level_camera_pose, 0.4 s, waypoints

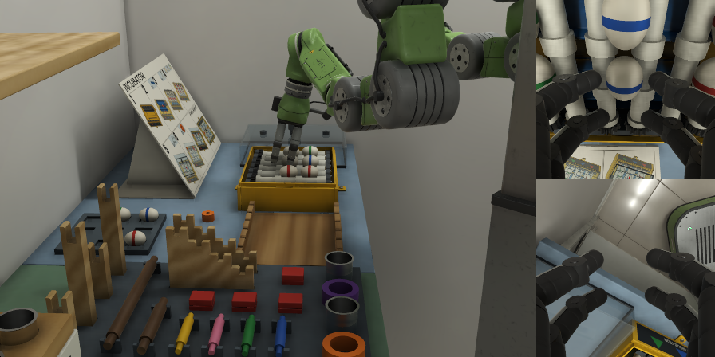R 317 375 1581, 0 100 0, 51 0 -86, 34, tips 18 -25 147, 18 25 147, -18 25 147, -18 -25 146. L 27 442 1350, -22 98 2, -8 0 -100, 37, tips 19 26 147, 18 -28 146, -18 -22 145, -18 22 145. Base. Camera 1363, -1 34 94, 100 2 0
R579594645500600500551500414034t500500500i500500500m500500500r500500500 L507611587478598502492500400037t500500500i500500500m500500500r500500500 B500500500

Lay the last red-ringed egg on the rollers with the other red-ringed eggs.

Rm500501500 L499603580477597501492500400036i500502500m500497501r500503501
